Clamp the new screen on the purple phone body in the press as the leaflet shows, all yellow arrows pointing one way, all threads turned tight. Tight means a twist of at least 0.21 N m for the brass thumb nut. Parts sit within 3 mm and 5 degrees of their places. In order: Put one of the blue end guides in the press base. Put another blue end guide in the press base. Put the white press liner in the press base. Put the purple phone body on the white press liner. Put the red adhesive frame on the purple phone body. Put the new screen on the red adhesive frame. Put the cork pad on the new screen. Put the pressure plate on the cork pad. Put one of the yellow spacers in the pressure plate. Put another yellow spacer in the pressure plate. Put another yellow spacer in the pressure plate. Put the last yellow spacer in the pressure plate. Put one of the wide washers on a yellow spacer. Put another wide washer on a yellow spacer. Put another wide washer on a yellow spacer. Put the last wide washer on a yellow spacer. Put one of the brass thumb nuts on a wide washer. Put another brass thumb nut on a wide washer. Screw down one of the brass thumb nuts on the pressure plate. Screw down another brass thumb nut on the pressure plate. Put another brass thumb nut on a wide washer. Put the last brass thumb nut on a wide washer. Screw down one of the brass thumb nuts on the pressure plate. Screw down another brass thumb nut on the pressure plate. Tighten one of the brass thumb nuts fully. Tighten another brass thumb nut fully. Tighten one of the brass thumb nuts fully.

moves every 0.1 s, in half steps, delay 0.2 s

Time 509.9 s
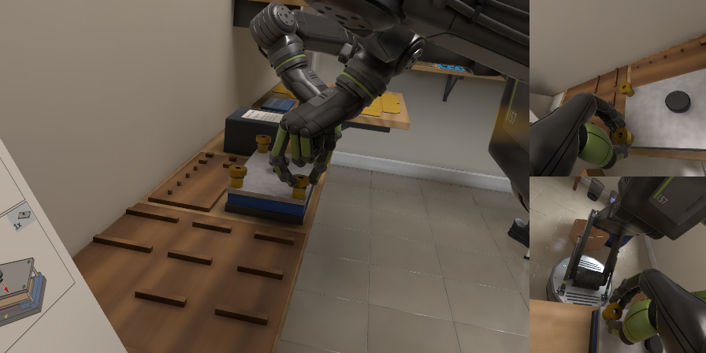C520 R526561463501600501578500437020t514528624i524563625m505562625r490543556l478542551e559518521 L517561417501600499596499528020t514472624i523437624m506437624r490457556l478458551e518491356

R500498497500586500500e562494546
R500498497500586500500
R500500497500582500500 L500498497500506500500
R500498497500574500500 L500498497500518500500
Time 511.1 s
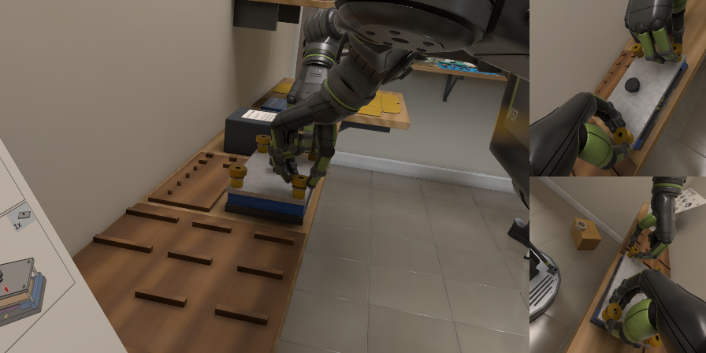C520 R526561463501600500479500402020t514528625i524562625m505562625r490543556l478542551e583516537 L518561417502600499573498432020t515472624i523437624m506438624r490457556l478458551e523492330

L503498500501568499500
L501498501503566500500t499488497
Rt504514496 L501498501503566500500e491546492
L501498501503570500500e483582497
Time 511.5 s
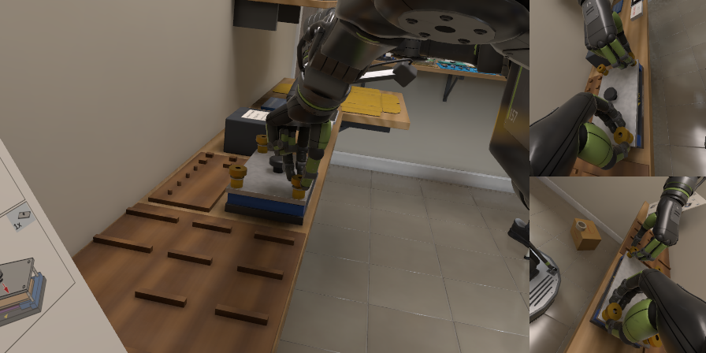C520 R526561463501600500479500402020t514528625i524562625m505562625r490543556l478542551e583516537 L518561417502600499526498404020t515472624i523436624m505437624r490457556l478458551e527490323

L503498500503572500500m501502500e480598506
R500498497500502500500 L503498500501566501500i500505499e482580519
L503498500500552500500
R501498499499502501500 L504498501500540500500m500503499
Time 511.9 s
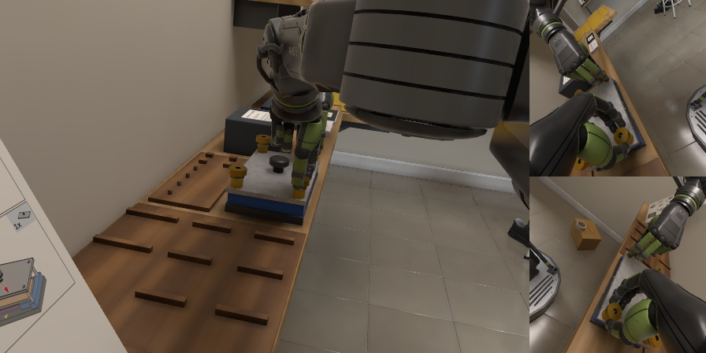C520 R526561463501600500479501402020t515527624i524562625m505561625r490543556l478542551e583516537 L518561417501600500476500403020t514472624i523437624m506437624r490457556l478458551e524504322

R501498499500504500500 L504498501500536500500t500487497
R501498499500504500500 L506498500500536500500
L504498499500534500500
R501498499501514501500 L504498501500532500500
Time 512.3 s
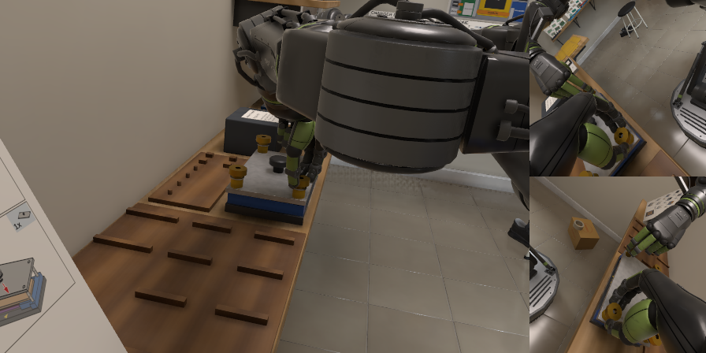C520 R526561463501600500477500403019t515527624i524562625m505561624r490543556l478542551e583516537 L518561418501600500448500415020t514472624i524437625m506437624r490457556l478458551e521511327

R501498499501544501500 L504498501497524500500
R500498500500558500500 L506498500497516500500
R500498500500548500500
R500498497500536500500
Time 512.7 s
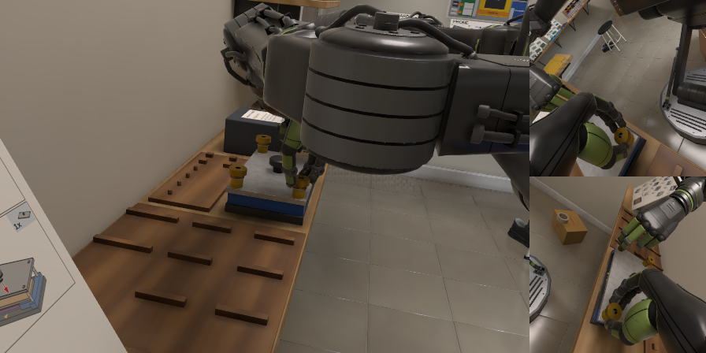C520 R526561463501600500457500410019t515527624i524562625m505561624r490543556l478542551e586516539 L518561417501600499432500426020t514472624i524437625m506437624r490457556l478458551e520513331

R500498497500530500500
R500498497500528500500e503488503 Lt502486496
R499498499501528501500 Le497494500
R500498500501534501500
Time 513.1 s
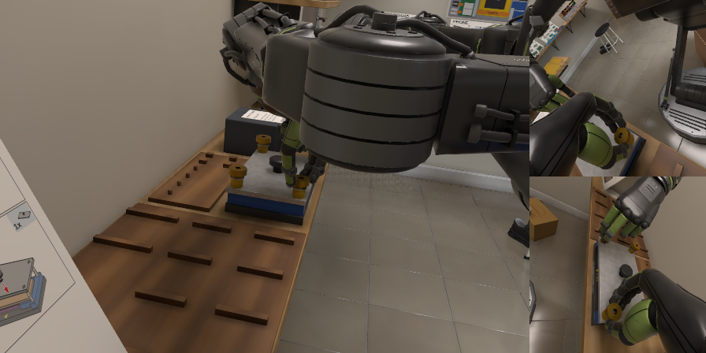C520 R526561463501600499434500424020t514527624i524562625m505561624r490543556l478542551e589515540 L518561417501600499431500428020t514472624i524437625m506438624r490457556l478458551e519513332

R500500500501554499500
R500500500501572499500
R500500500503578500500
R499500499503574500500t503511497i499496499m500498499 Lt501490497i499503499m500502499
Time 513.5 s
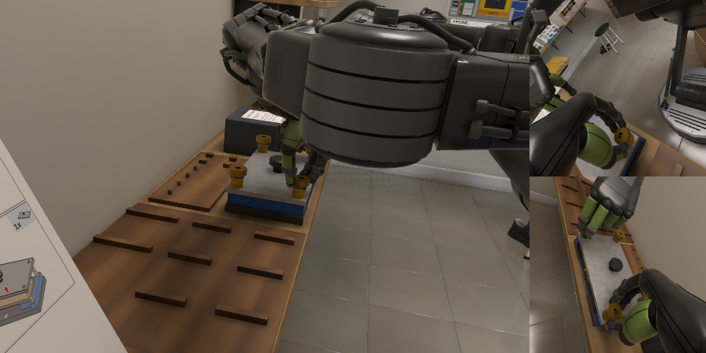C520 R526561464502600499413501450020t514527624i524562625m505561624r490543556l478542551e589513540 L518561417501600499431500428020t514472624i524437625m506438624r490457556l478458551e519512332

R499498499501552501500t501504500i500499500m500499500 Lt500497500i500501500m500501500
R499498499501524501500t501499500i500502500m500501500 L503498500500500500500t500501500i500499500m500499500
R500500500501504499500t502498500i500504500m500503500 L503498500500494500500t500503500i500497500m500497500
R501500499501486499500t502497500i500506500m500505500 L503498500500484500500t500504500i500495500m500495500
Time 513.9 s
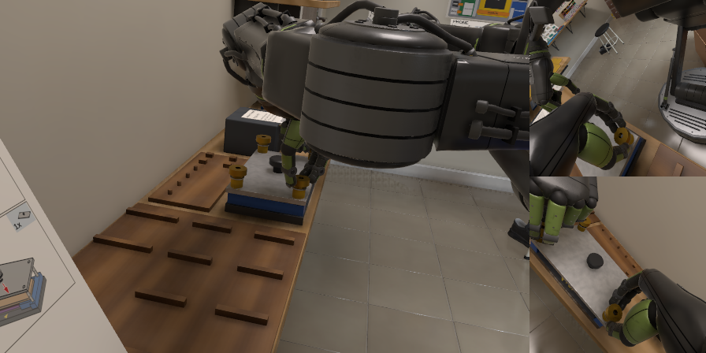C520 R526561464500600499400500492022t512525625i524561625m505561625r490543556l478542551e582514537 L518561418501600499431500428021t514474624i524437625m506437625r490457556l478458551e519512332

R501500499501456499500t503497499i500507500m500507500r500500503l501498502 L503500497499456501500i500496500
R503498497500428500500r500499504l500499503e543492519 L500500497499428501500
R504496499499420501500t501501500m501504501r500498507l501498506 L501498499499420501500t501500500i500499500m500498500r500501502l500501501e522452454
R503496500499424501500r500499504 L501496499501426501500t501499500i500498500m500498500r500503503l501503503e522422469
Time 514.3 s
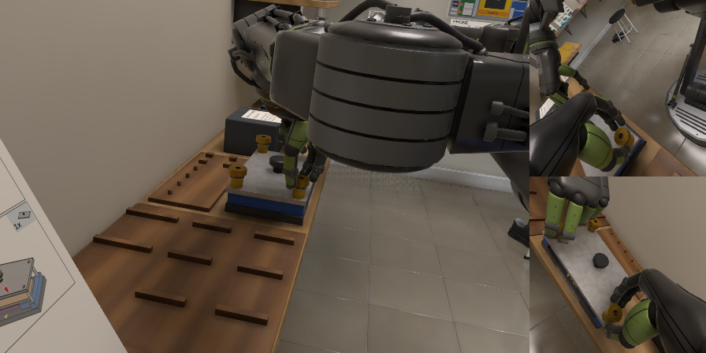C520 R526562463502600500404502471032t514521624i524568625m505567624r490542557l478541552e584514538 L518561418501600499450499414030t514477624i524432625m506433625r490457556l478458551e521512329

R500498500499430501500r500500504l500500503 L501498499501430501500r500502506l501502505e521414484
R500498500497434500500t500501500r500500502l500500502 L499498499500432500500m500499501r500501504
R501498499497436500500t500501500r500500502l500500502 L499498499500434500500i500499501m500499501l500500502e511442505
R503498497500436500500r500500502 L501498499500438500500r500500502l500499503
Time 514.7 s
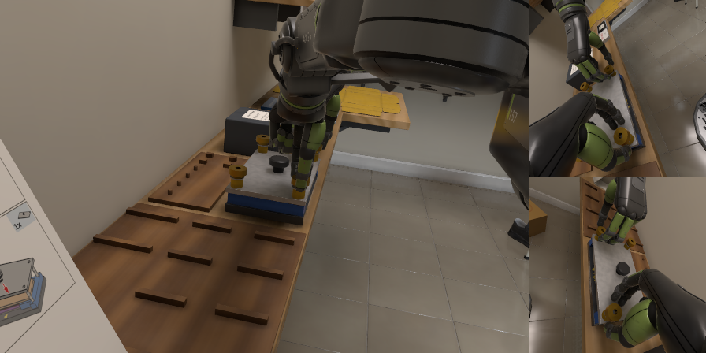C520 R526561463501600500434501425033t515522624i524570625m506570625r490541563l478540557e589512540 L518561418501600499503499400031t515477624i524431625m506431625r490460560l479461555e525498322

R503498497500438500500r500500502e469500486 L503498497500440500500e502470518
R501498499499434501500r500499501 L501498499500432500500r500500502
R501498499499424501500 L500496500500422500500r500500502l500500501
R504500499500414500500 L500496500500414500500r500500502
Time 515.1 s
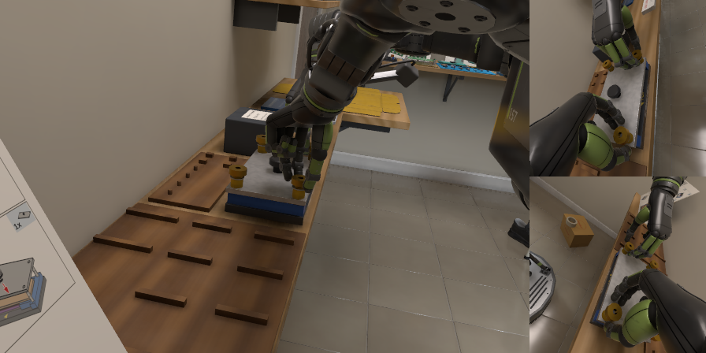C520 R526561463501600500475500403032t515523624i524570625m506570625r490541566l478539559e584513538 L518561417501600499548498412032t515477624i524430626m506430626r490459563l478460558e527488324

R504498499500402500500e429504456 L500498500499404501500r500500502l500501501e474490581
R503498497499392501500 L501498499499392501500
R503498500499390501500 L501498499499388501500e479490613
R503498500501396501500t500504500i500497500m500496500 L501498499499394501500t500496500i500505500m500504500l501500501
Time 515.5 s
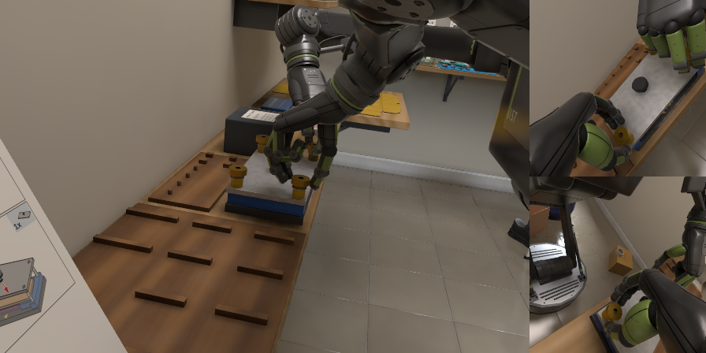C520 R526561463501600500542500409032t515523624i524570625m506570625r490540566l478539559e572515531 L517561417502600499592498461032t515477624i524430626m506430626r490460565l478461559e523487335

R503498500501426501500t500505500i500496500m500495500 L504498499499426501500t500495500i500506500m500506500
R501498499501464501500t500505500i500496500m500494500e474490475 L504498499499462501500t501500500i500507500
R503498497503486500500t499500500i500496500m500494500 Lt501499500i500503500
R503498497t500499500i500496500m500496500 L503498497499496499500t501495499i500502499m500501499l500500499
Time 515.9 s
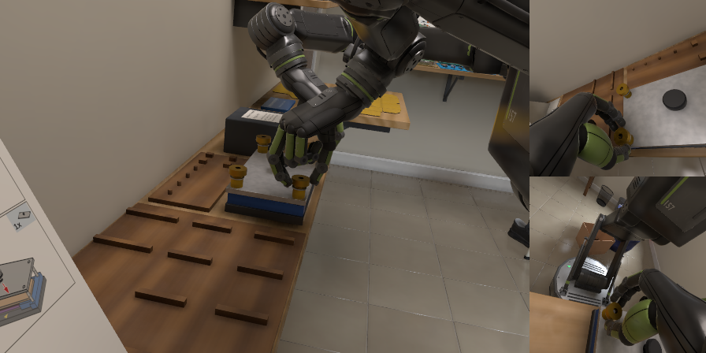C520 R526561463500600499588499452025t515526625i524567625m506566626r490540566l478539559e558516520 L517561417500600500597500524025t514475625i524434626m506434626r490459566l479461560e520486355

Ri500496501 Lt501488497i499504498m500504498r500500497l500500497
Rt500507499i499500500m500498499 Lt501486497i499506498m500506498
Rt501510498i499500499r500500497l501500498 Lr500500497l501500497
R501498499500506500500i500499498m500497498 Lr500500497l501499498
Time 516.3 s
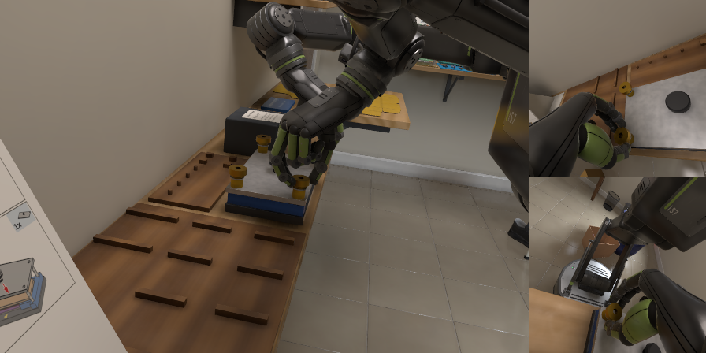C520 R527561463500600501589500455023t515525625i524563626m506563626r490540566l478539559e557515519 L517561417501600499596499528021t515473624i524437625m506436625r490459564l479461558e520487357

R501498499500512500500t501509498i500497499m500496498r500500497l501500497 Ll501499498
R501498499501534501500t501510498i500496499m499495498r500500497 Lr500500497l500500498
R501498499501560501500l500500498 Lr500500497l500500498
R501498499500576500500t503511497i499496499m499494498r500500497l500500498 L501498499
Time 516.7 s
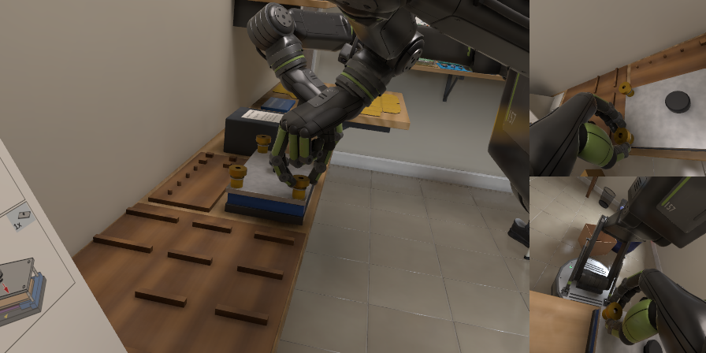C520 R526561463500600501586500449021t514528624i524564625m507563625r490540563l479540556e558515520 L517561417501600499596499528020t515473624i524438625m507437625r490460561l479460555e520487357

R500498497500582500500t505513497i499496499m500493497r500500497l500500498e557500547 Lt500488497r500499497l500499498
R500498497500568500500t506514496i499495499m500492497l500501498
R500498497500544500500m500493497r500501498l500501498 Lt500490497i499504499m499504498l500499498
R500498497500500500500l500501498 Lt500491498r499499499
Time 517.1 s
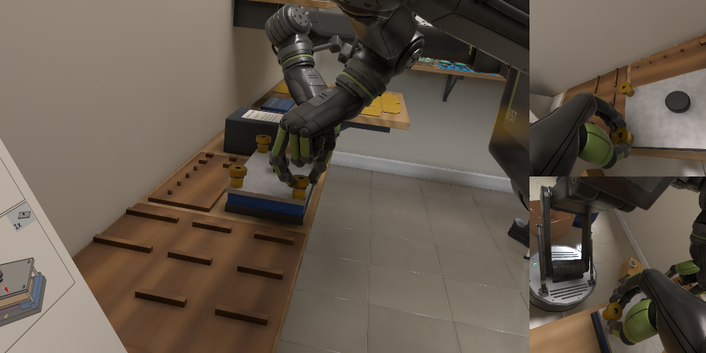C520 R526561463501600501546500411020t513528624i524564625m506563625r491540559l479540554e567516528 L517561417501600499596499528020t515472624i524438625m507437625r490459558l479459553e520487357

Rt506513497i498493498m500495498r499501498 Ll500499499
Lr499498499
hold
Rm500496499r500502499l500501499
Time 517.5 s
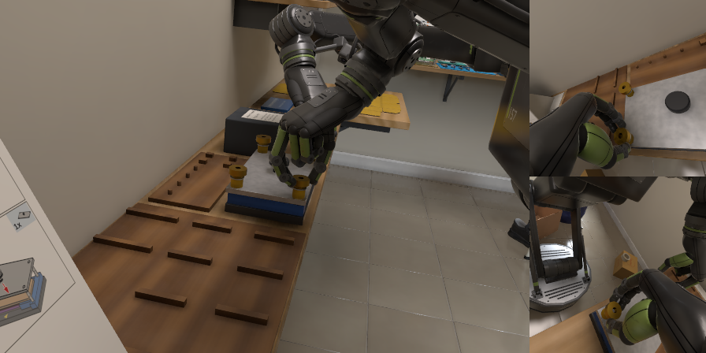C520 R526561463501600501542500409019t514529624i524565625m506561624r490541557l479541552e569516529 L517561417501600499596499527021t515473624i523438625m506437625r490458556l478458551e519486357

hold
Rt506522493i499488496m500492497 Lt501483495i499507498m500506498
R504498499t506529489i498485495m499489495 Lt501478493i499509497m500508497
R504498499500508500500i498485494m499489494 L503500497500508500500m500509496
R504496499500524500500t507531488i497483494m499487494 L503502497500520500500t501476493i499511497m500510496
R504496499500532500500 L501502499501530501500t501475492m500511496
R504496499500532500500 L501502499501532501500t502472490i498513496m500512495
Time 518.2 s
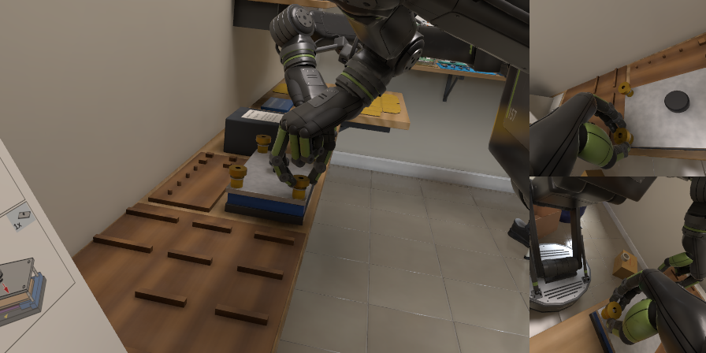C520 R526561463501600500539500408017t514530624i524564625m506560624r490543556l478542551e570516530 L517561417501600499597499525019t515472624i523438625m506437625r490457556l478458551e519486357

R503496497500532500500 L501502499500532500500t503470488i497514495m499514494
R501496499500534500500e523488514 L501504499500532500500
R501496499500528500500t512531487 L501502499500528500500
R503496497500520500500 L501502496501520499500
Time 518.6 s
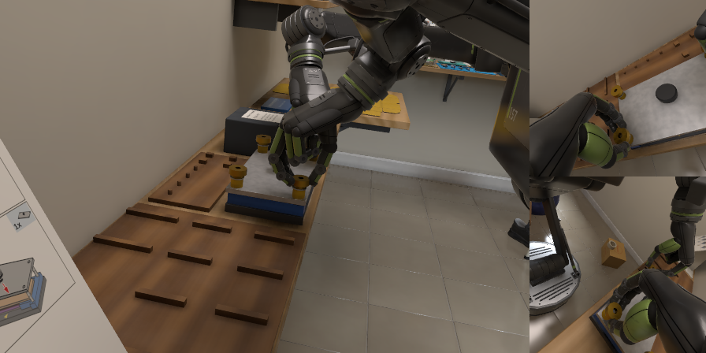C520 R526561463501600500517500401017t511530624i523563625m505560625r490543556l478542551e575516533 L517561418500600499600500503018t515471624i524439625m506437625r490457556l478458551e520486351

R503496497500514500500 L500504497501514499500
R503496497500512500500 L500502497500510500500
R503496497500510500500 L500502497500510500500
R503496497500510500500 L500502497500510500500e503496491
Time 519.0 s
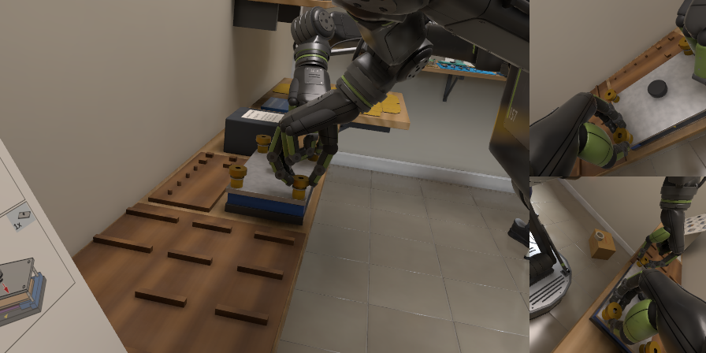C520 R526561463501600500501500400017t511530624i523563625m505560625r490543556l478542551e579514535 L517561418501600500599499487018t515471624i523439625m505438625r490457556l478458551e520487346

R501496496500518500500 L500502497500516500500
R501496496500526500500t513531487 L500502497500526500500
R501496496501532501500 L500502497500532500500
R501496496501532501500 L500504497501532499500
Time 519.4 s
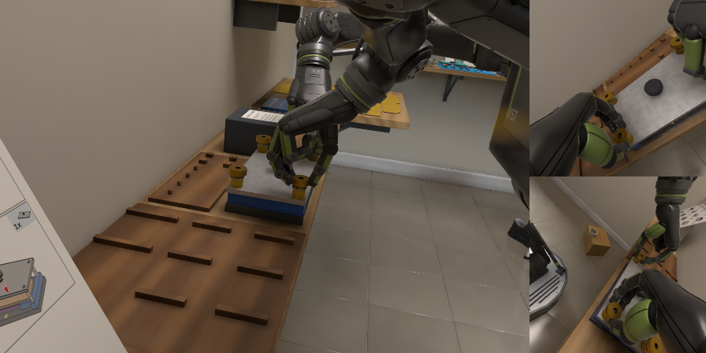C520 R526561464501600500491500400017t512530624i524563625m505560625r490543556l478542551e581514536 L517561418500600499598500478018t515471624i523439625m505438624r490457556l478458551e521486343

R503496497500532500500 L500504497501532499500
R503496497500534500500 L501502499500532500500
R501496496500528500500 L501502499500528500500t501470488e507500479
R501496496500520500500 L500502497500520500500
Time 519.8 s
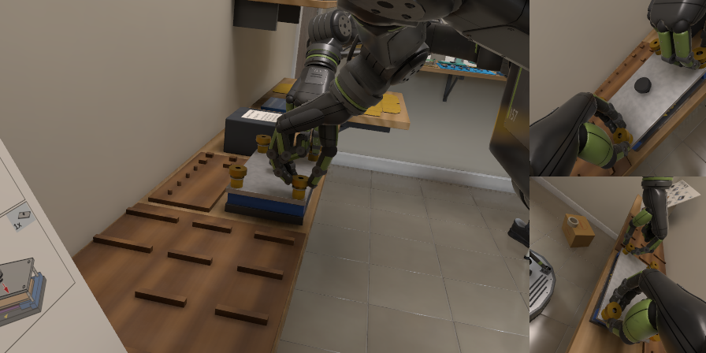C520 R526561464500600500469500405017t513530624i524563625m505559625r490543556l478542551e585513538 L518561418501600500590499456018t516471624i523439625m505438624r490457556l478458551e522488336

R503496494500514500500 L500504497500512500500
R503496494500512500500i497483493m500489495 L500502497500510500500
R501496496500512500500 L500502497501510499500
R501496496500512500500 L500504497501512499500
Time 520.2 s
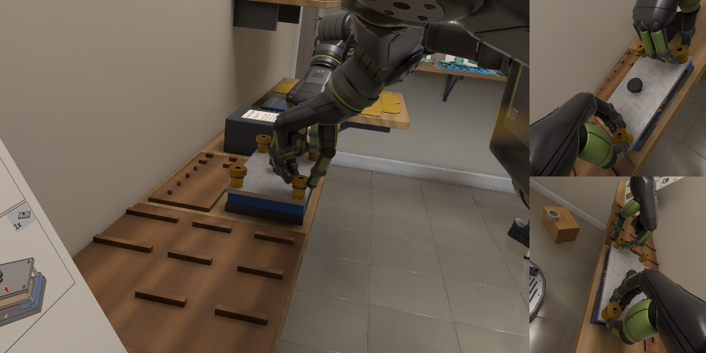C520 R526561464500600500454500411017t513530624i524563625m505559625r490543556l478542551e587512539 L518561418500600499582499442018t515471624i523439625m505438624r490457556l478458551e523488332

R501496496500510500500 L500504497500512500500
R501496496500510500500 L499502499500510500500
R503496494500512500500 L499502499500510500500
R503496494500512500500 L500502497500510500500
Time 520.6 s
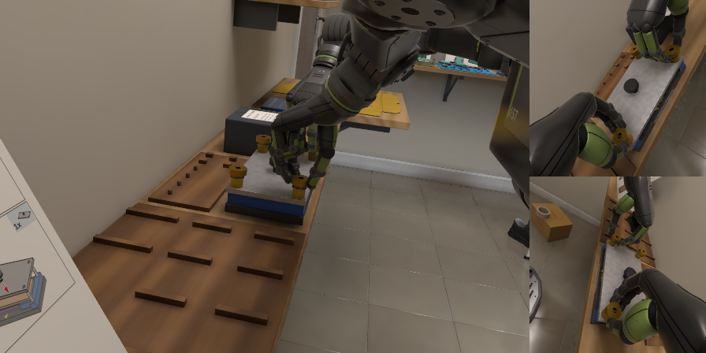C520 R526561464501600500447500415017t513530624i523563625m505559625r490543556l478542551e588512539 L518561418501600500576499435018t515471624i523439625m505438624r490457556l478458551e524488330

R501496496500512500500 L500502497500510500500
R501496496500512500500 L500502497500512500500
R503496494501518501500 L500502497501516499500
R501496496501526501500e503490503 L499504499501524499500
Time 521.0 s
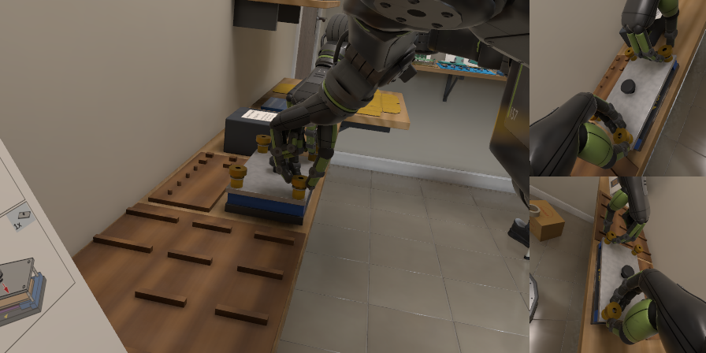C520 R526561464501600500440500420017t513530624i523563625m505559625r490543556l478542551e589512540 L518561418501600499571499430018t515472624i523439625m505438624r490457556l478458551e524488328

R501496496500530500500 L500502497500532500500
R500496494500532500500 L501502499500534500500
R500496494500528500500 L501504499500526500500t500470488
R500496494500520500500t513532487i498483494 L500504497500518500500
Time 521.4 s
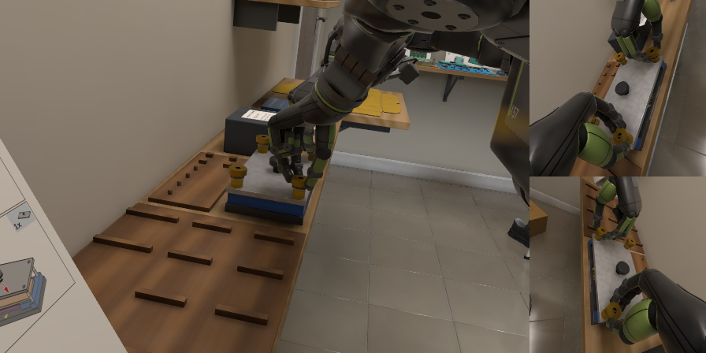C520 R526561464501600500428500431017t513529624i523563625m505559625r490543556l478542551e589511540 L518561418501600500558499419018t515472624i523439625m505438624r490457556l478458551e525488326

R500496494500514500500 L499502499500514500500e504492499
R500496494500512500500 L499502499500512500500
R500496494500512500500 L500502497500510500500
R500496494500512500500 L499504499501510499500
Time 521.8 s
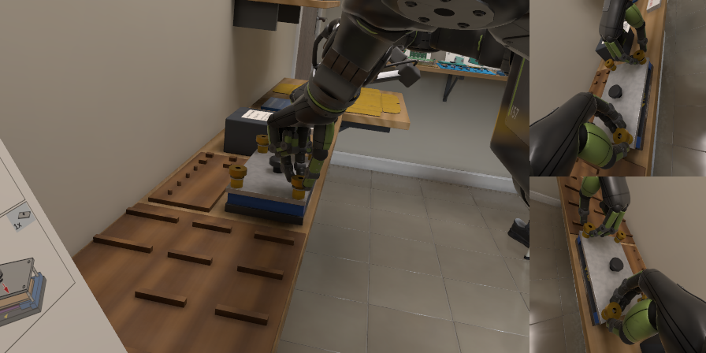C520 R526561464501600500417501444017t514529624i523563625m505559625r490543556l478542551e589511540 L518561418501600499544499410018t514472624i523440625m505438624r490457556l478458551e527487324

R500496494501518501500 L499504499501516499500
R500496494501526501500e489494495 L500502497500526500500e500504500
R500498497500492500500 L500498497500492500500
hold
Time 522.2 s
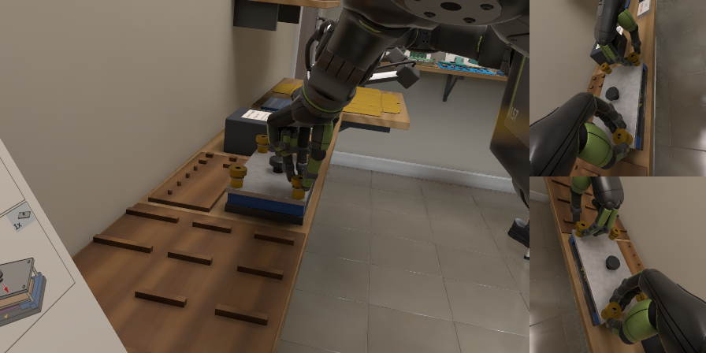C520 R526561464501600500413501451017t514529624i523563625m505559625r490543556l478542551e588511540 L518561418501600500536499407018t513472624i523440625m505438624r490457556l478458551e527487324

Rt511532486i497482493m500491496
Lt505469488i499512495
hold
hold
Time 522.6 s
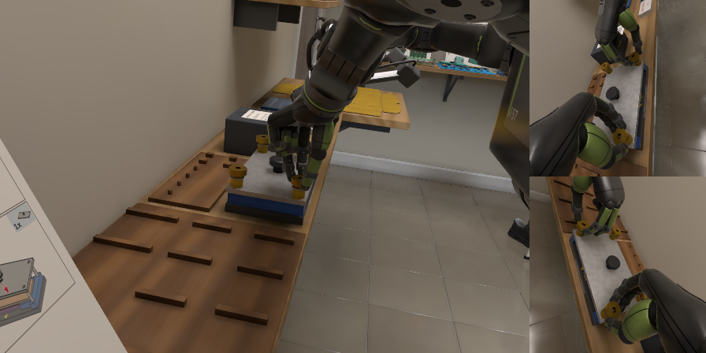C520 R526561464501600500415501448017t517529624i522563625m506558624r490543556l478542551e589511540 L518561418501600500539499408018t512472624i523440625m506437625r490457556l478458551e527487324

R500498497
Rt508532487m500492497
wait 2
Rt505520494i499489497m500495498 Lt506469488
Rt501503499i500498499m500499499
Rt500498500i500502500m500502500
Rt501497500i499504500m500504500
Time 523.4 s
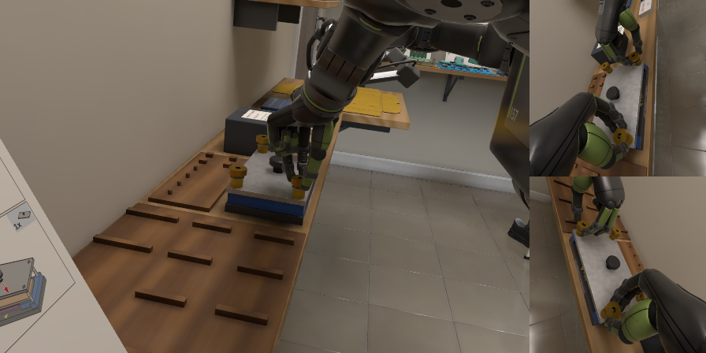C520 R526561464501600500415501448017t516529625i523564625m506558625r490543556l478542551e589511540 L518561418501600500539499408018t513472624i524440625m506437625r490457556l478458551e527487324

R503498497t501494499i500508500m500511500r500499501l500499501
Rt500493499i501508500m500512500r500497503 L501500499
Rt499495500i501504500r500498506l501498505
Rt499499500r500499504l501499504
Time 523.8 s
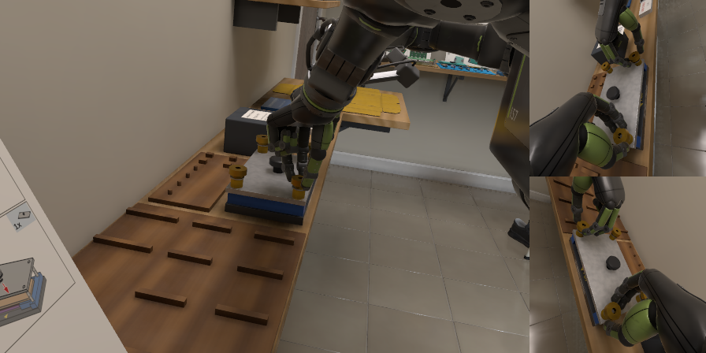C520 R526561464501600500414501448029t517524624i522570625m506566625r490542556l478541551e589511540 L518561418501600500539499408018t514471624i524440625m506437625r490457556l478458551e527487324

R501498499500498500500i501499500r500500503l501499506
R501496496499494501500r500500502
R503496494499480501500r500500502l500499503
R504498496499452501500r500500502l500500502 Lt506469488
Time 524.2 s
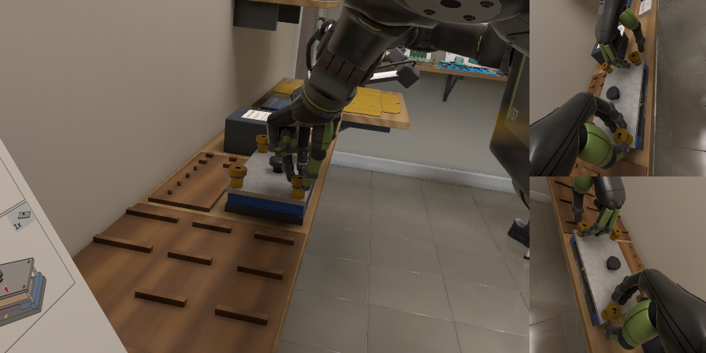C520 R526561464501600500415501447036t516521624i524572625m506572625r490540562l479540557e589511540 L518561418501600500539499408018t514471624i524440625m506437625r490457556l478458551e527487324

R503498497500430500500r500500502
R501498499500422500500r500500502
R501498499499418501500r500500502
R501498499499412501500
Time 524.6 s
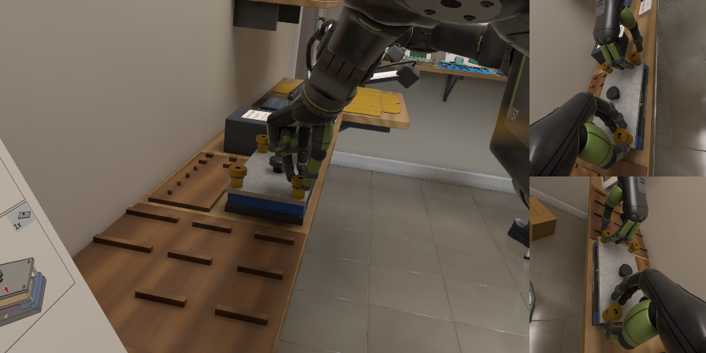C520 R526561463501600500441500419036t516521624i524572625m506572625r490540564l479539559e589511540 L518561418501600500539499408018t514471624i524440625m506437625r490457556l478458551e527487324

R503498497500406500500
R503498497500404500500e432508464
R503498497499404501500
R503498497499410501500
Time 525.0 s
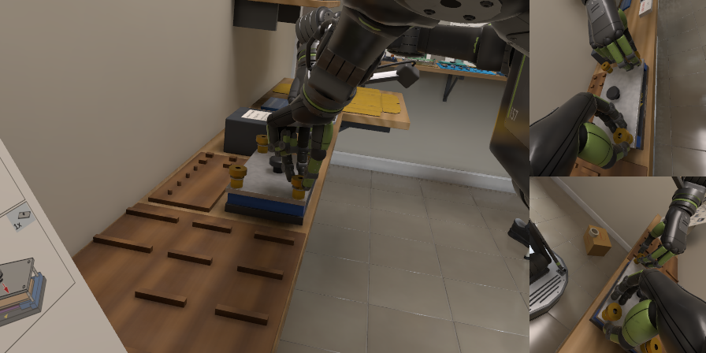C520 R526561463501600500504500400036t516521624i524572625m506572625r490540566l479539560e580514536 L518561418501600500539499408018t515471624i524440625m506437625r490457556l478458551e527487324

R504498499500418500500e440502456
R503498500501442499500
R500498500503472500500
R501500501501490501500 Li497513495
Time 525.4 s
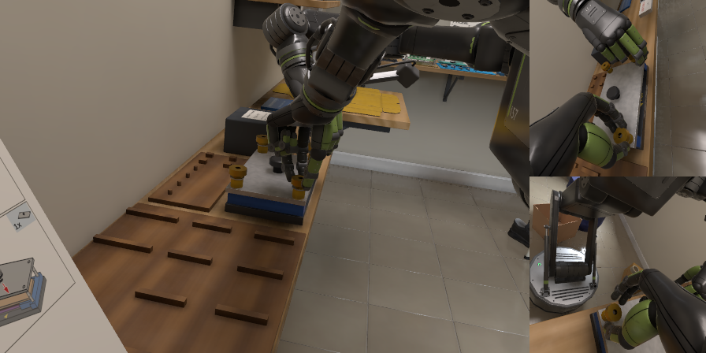C520 R526561463501600500563499422036t516521624i524572625m506572625r490540566l479539560e566515527 L518561418501600500539499408018t515471624i525439625m506437625r490457556l478458551e527486324

hold
hold
R501498499
hold
hold
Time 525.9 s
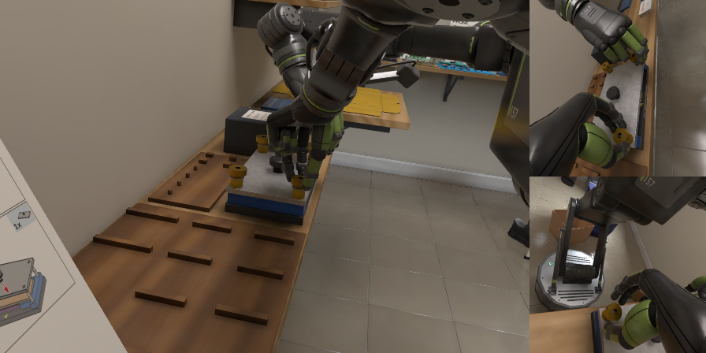C520 R526561463500600500568500427036t516521624i524572625m506572625r490540566l479539560e563515525 L518561418501600500539499408018t515471624i524439625m506437625r490457556l478458551e527486324

Rt499504500i500496500m500496500
hold
Ri500495500m500496500
Rt500503500i500495500m500496500
Rt500503500i500495500m500496500
Rt500503500i500495500m500496500
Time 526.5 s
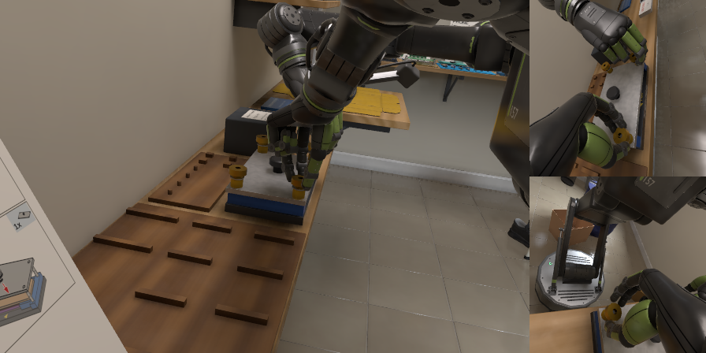C520 R526561463500600500568500427028t515525624i524568625m506568625r490540566l479539560e563515525 L518561418501600500539499408018t515471624i524439625m506437625r490457556l478458551e527486324

Rt500498500i500495500m500496500
Rt500498500i499500500m500496500
Rm500496500
Rt501510498i499494498m500497498r500500499l500500499
Rt502520495i499488497m500493497r500500497l500500497
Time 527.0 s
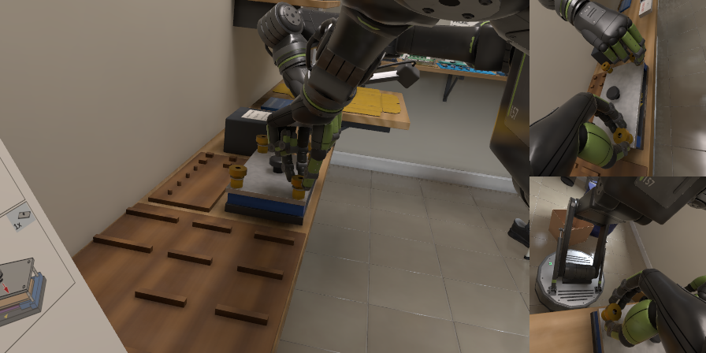C520 R526561463500600500568500427024t515524624i523564626m506562625r490540566l479539560e563515525 L518561418501600500539499408018t515471624i524439625m506437625r490457556l478458551e527486324

Rm500493496l501500497
R501498499500508500500t502521494i498488496m500491496r500500497
R501498499500520500500r500500497l501501498
R503498500500530500500t502521494i497487496l500500498
R501498499500534500500r500500497l500500498
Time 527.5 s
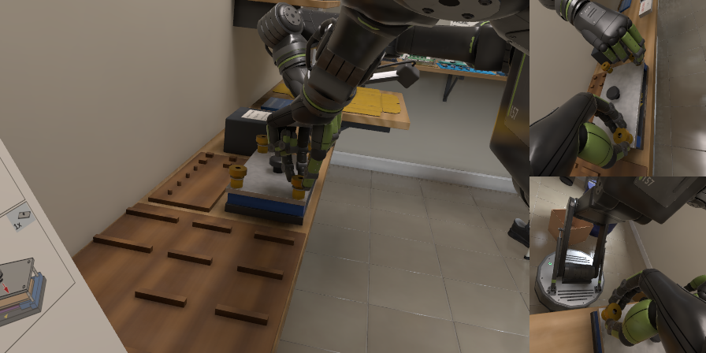C520 R526561463500600500567500425019t515527624i525562626m506562624r490540563l479539557e564515525 L518561418501600500539499408018t515471624i524439625m506437625r490457556l478458551e527486324

R500498500500534500500t505523493m499490496r500500497l500500498
R499498499500532500500t507526491i497486495m499489495l500501498e524496518
R499498499500528500500t508528490i497484494m499487495r500501498l500501498
R499498499500520500500t509529489i497483493m500487494r500501498l500501498
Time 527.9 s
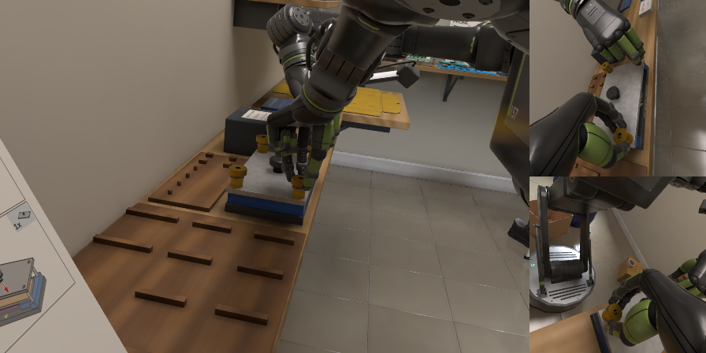C520 R527561463501600500547500412018t511528624i524561626m506561624r490540560l479540554e569516529 L518561418501600500539499408018t515471624i524439625m506437625r490457556l478458551e527486324

R501498499499514501500t510529489m500488495 Lt504472490i497512496m500513495
R501498499499512501500r499501499l500501499 Lt504469488i497514495m500514494
R501498499500512500500
R501498499501510501500t512529488i495483493r499501499 Li498514495
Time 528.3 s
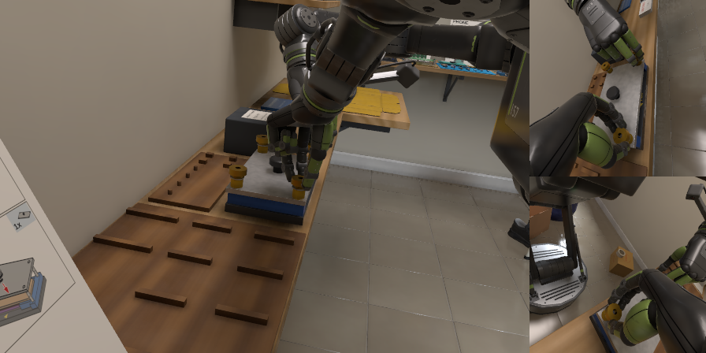C520 R526561463501600500533500406017t510529624i526561625m506560624r491541557l478541552e572515531 L518561418501600500539499408018t515471624i524439625m506437625r490457556l478458551e527486324

R501498499501510501500
R501498499500512500500
R501498499500512500500t514529488r500501499
R501498499500498500500 L501498499
